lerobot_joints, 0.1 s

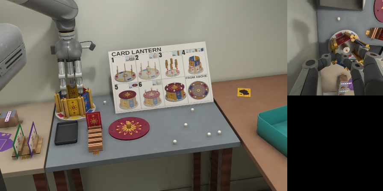R joints -26 93 -55 57 50 76 117, 720 17 107, -9 2 -100, -97 -25 8, 0, tips 0 -12 175, 30 70 184, 0 8 177, -30 71 184. Torso joints 906. Camera -506 -407 688, 88 11 -46, 9 -99 -6
{"j1.pos": -25.8, "j2.pos": 93.0, "j3.pos": -55.4, "j4.pos": 57.4, "j5.pos": 49.7, "j6.pos": 76.0, "j7.pos": 117.3, "grip.pos": 0, "thumb_x.pos": 0.0, "thumb_y.pos": -11.5, "thumb_z.pos": 175.0, "index_x.pos": 30.3, "index_y.pos": 69.6, "index_z.pos": 184.3, "middle_x.pos": 0.0, "middle_y.pos": 8.0, "middle_z.pos": 177.5, "ring_x.pos": -30.3, "ring_y.pos": 70.5, "ring_z.pos": 184.4, "t1.pos": 906.3}

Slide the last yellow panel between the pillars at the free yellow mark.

{"j1.pos": -25.5, "j2.pos": 93.8, "j3.pos": -55.1, "j4.pos": 56.6, "j5.pos": 50.1, "j6.pos": 75.4, "j7.pos": 117.8, "grip.pos": 0, "thumb_x.pos": 0.0, "thumb_y.pos": -3.3, "thumb_z.pos": 171.8, "index_x.pos": 30.3, "index_y.pos": 69.4, "index_z.pos": 184.3, "middle_x.pos": 0.0, "middle_y.pos": -4.4, "middle_z.pos": 171.4, "ring_x.pos": -30.3, "ring_y.pos": 70.2, "ring_z.pos": 184.4, "t1.pos": 906.4}
